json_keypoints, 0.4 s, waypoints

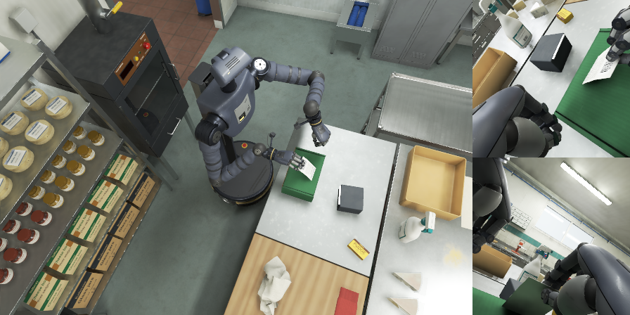R 501 -66 167, 80 19 -57, 58 1 81, 0, tips 15 41 123, 21 52 125, 4 54 124, -12 53 121, -28 51 109. L 513 76 157, -7 3 -100, -95 32 7, 0, tips 15 -41 124, 21 -51 125, 4 -49 125, -13 -51 122, -27 -53 110. Base. Camera 678 -675 1483, -32 32 -89, 83 55 -11
{"right": {"points": [405.6, -88.6, 236.1, 495.4, -65.8, 159.1, 507.0, -65.7, 175.3], "thumb": [14.7, 40.6, 123.3], "index": [20.6, 51.7, 124.9], "middle": [4.4, 53.7, 124.4], "ring": [-12.5, 53.0, 120.6], "little": [-28.0, 51.0, 109.2]}, "left": {"points": [521.5, 73.2, 276.7, 504.0, 79.6, 157.8, 522.9, 73.2, 156.3], "thumb": [14.7, -41.2, 123.7], "index": [21.2, -51.4, 125.4], "middle": [4.0, -49.3, 125.0], "ring": [-12.7, -51.0, 121.8], "little": [-27.5, -53.3, 109.6]}, "base": [0.0, 0.0, 0.000]}

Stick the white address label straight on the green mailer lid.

{"right": {"points": [387.5, -92.5, 200.2, 477.3, -69.6, 123.4, 489.0, -69.5, 139.6], "thumb": [14.9, 47.0, 121.1], "index": [20.8, 47.1, 123.4], "middle": [3.8, 51.8, 123.4], "ring": [-12.2, 52.2, 120.8], "little": [-27.9, 51.6, 109.2]}, "left": {"points": [528.1, 47.4, 280.5, 510.9, 53.6, 161.5, 529.8, 47.3, 160.1], "thumb": [15.9, -44.2, 122.7], "index": [21.1, -49.0, 124.5], "middle": [4.1, -48.6, 124.7], "ring": [-12.7, -50.9, 121.8], "little": [-27.5, -53.2, 109.6]}, "base": [0.1, 0.0, 0.000]}
